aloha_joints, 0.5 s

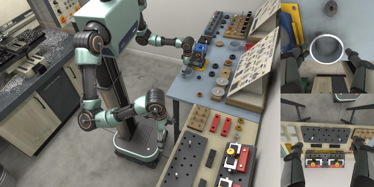R joints 7 41 118 46 -111 -70, 437 -362 1097, 12 2 -99, 0 100 2, 126, tips 0 -75 146, 12 74 147, -12 74 147. L joints -9 12 103 12 -93 85, 368 295 882, 0 0 -100, -12 -99 0, 97, tips 0 58 146, 12 -57 147, -12 -57 147. Torso joints 892. Base. Camera 607 -760 1866, -37 57 -74, 91 39 -15
[-0.157, 0.211, 1.793, 0.213, -1.631, 1.492, 0.77, 0.000, 0.058, 0.146, 0.012, -0.057, 0.147, -0.012, -0.057, 0.147, 0.120, 0.709, 2.061, 0.795, -1.931, -1.228, 1.00, 0.000, -0.075, 0.146, 0.012, 0.074, 0.147, -0.012, 0.074, 0.147, 0.892, 0.000, 0.000, 0.000]

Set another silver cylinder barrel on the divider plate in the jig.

[-0.157, 0.207, 1.772, 0.208, -1.609, 1.487, 0.62, 0.000, 0.046, 0.146, 0.012, -0.047, 0.147, -0.012, -0.047, 0.147, 0.120, 0.709, 2.061, 0.796, -1.930, -1.228, 1.00, 0.000, -0.075, 0.146, 0.012, 0.074, 0.147, -0.012, 0.074, 0.147, 0.892, 0.000, 0.000, 0.000]
